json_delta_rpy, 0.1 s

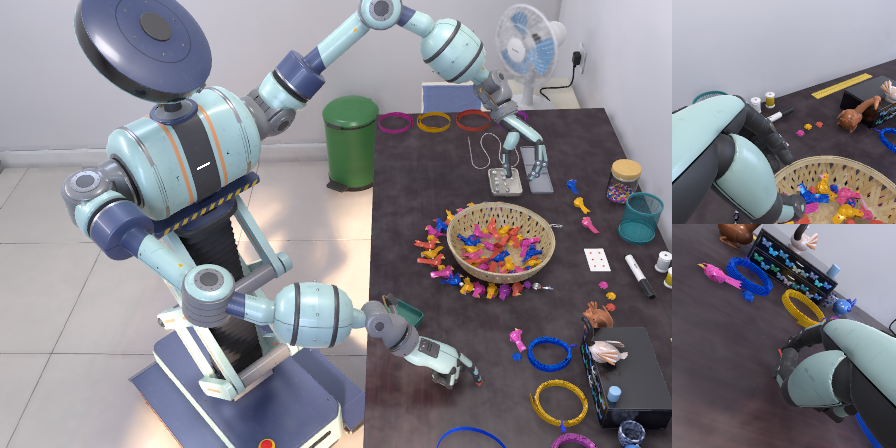R 708 132 3, 15 9 -98, 84 52 17, 0, tips 33 78 94, 29 110 121, 5 40 64, -10 38 59. L 529 577 189, 27 -51 -82, -89 -46 0, 31, tips 15 -24 124, 21 -70 125, 4 -71 125, -12 -70 121. Camera 1206 -488 1133, -60 46 -66, 66 75 -8

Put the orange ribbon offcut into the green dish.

{"right": {"position": {"x": 0.0, "y": 0.0, "z": -2.5}}}
